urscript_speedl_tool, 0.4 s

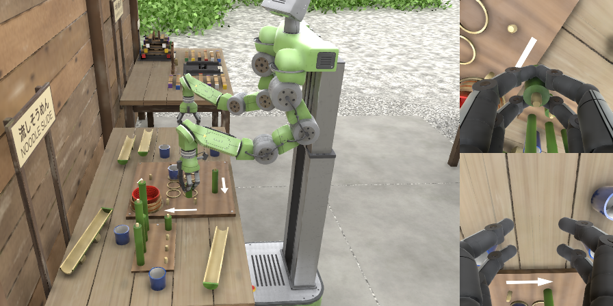R -195 955 2088, 0 100 0, 100 0 8, 51, tips 19 -33 147, 18 34 146, -18 34 146, -18 -34 147. L -142 940 1461, -1 100 -1, 57 0 -82, 0, tips 19 5 145, 18 -7 145, -18 -6 145, -18 6 145. Base. Camera 1086, 1 47 88, 100 -3 0

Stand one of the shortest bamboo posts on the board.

speedl(in_tool([0.001, 0.000, 0.000, 0.00, 0.00, 0.00]), a=5) # right
rq_move(151) # right
set_thumb([0.000, 0.000, 0.000]) # right
set_index([0.000, 0.000, 0.000]) # right
set_middle([0.000, 0.000, 0.000]) # right
set_ring([0.000, 0.000, 0.000]) # right
speedl(in_tool([0.114, -0.094, 0.050, 0.00, 0.00, 0.00]), a=5) # left
rq_move(255) # left
set_thumb([0.000, 0.000, 0.000]) # left
set_index([0.000, 0.000, 0.000]) # left
set_middle([0.000, 0.000, 0.000]) # left
set_ring([0.000, 0.000, 0.000]) # left
set_base([0.000, 0.000, 0.000])
